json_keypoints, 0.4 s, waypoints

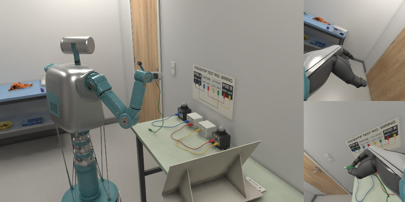R 365 -423 417, 50 78 -38, 84 -54 -2, 0, tips 16 36 124, 17 58 125, 7 46 63. L 317 452 114, 91 0 -42, 0 -100 0, 57, tips 15 2 124, 15 -96 125, 6 -44 74. Base. Camera -719 -1606 849, 62 70 -35, 74 -68 -4
{"right": {"points": [305.5, -516.8, 462.0, 356.4, -417.3, 417.2, 373.5, -428.3, 416.7], "thumb": [16.3, 36.3, 123.7], "index": [16.8, 57.7, 124.5], "middle": [6.8, 45.5, 62.6]}, "left": {"points": [208.6, 452.4, 164.7, 317.1, 413.4, 113.9, 317.5, 490.4, 113.8], "thumb": [15.0, 2.2, 124.2], "index": [14.8, -96.0, 125.2], "middle": [6.0, -43.5, 74.4]}, "base": [0.0, 0.0, 0.000]}

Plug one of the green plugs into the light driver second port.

{"right": {"points": [295.3, -590.1, 364.8, 362.6, -517.2, 296.6, 375.7, -532.3, 296.3], "thumb": [20.6, 64.7, 110.7], "index": [21.5, 30.4, 110.6], "middle": [6.8, 45.5, 62.7]}, "left": {"points": [208.4, 452.4, 164.5, 316.9, 413.6, 113.7, 317.3, 490.1, 113.6], "thumb": [15.1, 2.1, 124.2], "index": [14.8, -96.2, 125.2], "middle": [5.9, -43.7, 73.8]}}
